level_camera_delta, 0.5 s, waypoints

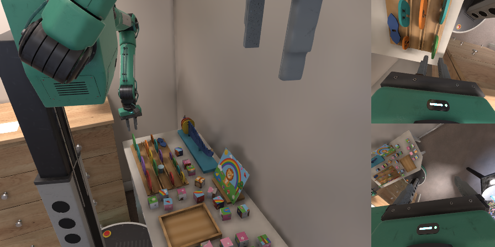R 95 88 309, 0 100 0, 11 0 -99, 110. L -299 752 1209, 0 100 0, -91 0 -41, 26. Base. Camera 889, -1 52 86, 100 2 0

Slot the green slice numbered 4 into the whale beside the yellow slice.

R500500500500500500500 L497541502500506500500 B500500500
